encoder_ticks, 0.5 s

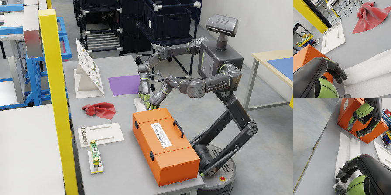R joints 59 40 -69 96 87 -58 -33, 473 -80 14, 2 3 -100, 20 98 4, 11, tips 16 37 122, 23 62 124, 6 64 124, -10 41 60, -21 40 54. L joints 99 29 -115 116 49 -80 113, 476 100 62, 4 1 -100, -96 -26 -4, 30, tips 15 -25 124, 24 -69 125, 6 -69 126, -10 -40 66, -21 -39 60. Torso joints 418. Base. Camera 965 1687 1257, -22 -80 -55, -97 25 3
2724,2501,1262,3136,3033,1390,1674,11,16,37,122,23,62,124,6,64,124,-10,41,60,-21,40,54,3176,2376,741,3372,2607,1139,3328,30,15,-25,124,24,-69,125,6,-69,126,-10,-40,66,-21,-39,60,418,0,0,2048

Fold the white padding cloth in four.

2721,2501,1260,3134,3033,1390,1672,32,15,21,125,23,69,126,6,68,125,-10,40,66,-21,39,60,3176,2375,741,3371,2607,1140,3327,30,15,-25,124,24,-68,125,6,-69,126,-10,-40,66,-21,-39,60,418,0,0,2048
